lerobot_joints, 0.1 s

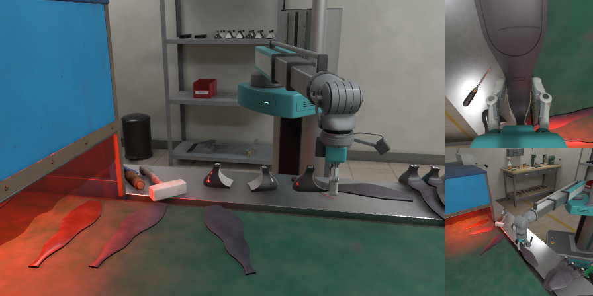R joints -60 166 188 1 -90 109, 466 722 59, -1 1 -100, 75 66 0, 36. Torso joints 515. Camera 1093 1232 407, -52 -79 -32, -83 55 -1
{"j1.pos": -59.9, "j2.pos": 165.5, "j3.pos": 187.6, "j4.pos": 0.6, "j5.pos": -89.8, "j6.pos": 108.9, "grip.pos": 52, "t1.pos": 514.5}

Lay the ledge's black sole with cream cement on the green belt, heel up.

{"j1.pos": -58.5, "j2.pos": 187.6, "j3.pos": 209.3, "j4.pos": 0.5, "j5.pos": -89.7, "j6.pos": 107.6, "grip.pos": 47, "t1.pos": 514.6}
